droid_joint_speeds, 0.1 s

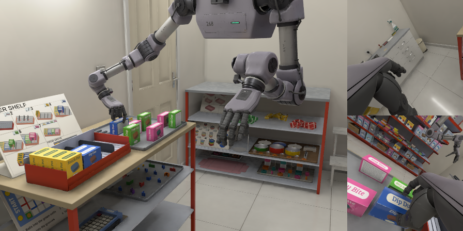R joints -8 54 60 92 -95 -134, 197 -573 118, -4 9 -100, -21 97 9, 23, tips 14 20 124, 23 72 125, 5 44 66, -11 40 58, -27 39 53. L joints -14 4 133 2 -82 2, 380 280 269, 0 0 -100, -100 0 0, 96, tips 15 12 123, 26 -105 124, 5 -106 125, -16 -106 122, -40 -102 103. Torso joints 737. Base. Camera 1127 806 558, -67 -70 -25, -72 70 -1

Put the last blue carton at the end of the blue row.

[-0.83, 0.81, 0.79, 1.30, 1.04, 0.88, 0.92, 0.000, 0.000, 0.000, 0.000, 0.000, 0.000, 0.000, 0.000, 0.000, 0.000, 0.000, 0.000, 0.000, 0.000, 0.000, 0.00, -0.01, 0.00, -0.01, 0.00, -0.01, 0.00, 0.000, 0.000, 0.000, 0.000, 0.000, 0.000, 0.000, 0.000, 0.000, 0.000, 0.000, 0.000, 0.000, 0.000, 0.000, -0.001, 0.000, 0.000, 0.00]
